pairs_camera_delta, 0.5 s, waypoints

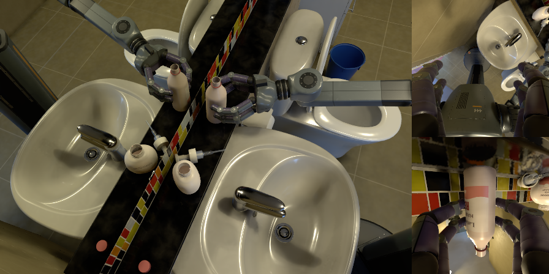R 34 -110 922, -97 14 21, 3 88 -48, 53, tips 22 -36 175, 22 37 176, -22 36 175, -22 -37 175. L 312 146 285, 4 48 88, -37 -81 46, 151, tips 22 88 176, 22 -88 176, -22 -88 176, -22 88 176. Camera 856, -4 -48 -88

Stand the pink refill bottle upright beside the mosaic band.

R: position x=+0 y=+4 z=+14 rotation rx=-0.1 ry=+0.0 rz=+0.1 grip=-15 thumb thumb_x=+0 thumb_y=+18 thumb_z=-5 index index_x=+0 index_y=-26 index_z=-7 middle middle_x=+0 middle_y=-25 middle_z=-7 ring ring_x=+0 ring_y=+25 ring_z=-7 | L: position x=+1 y=+1 z=-1
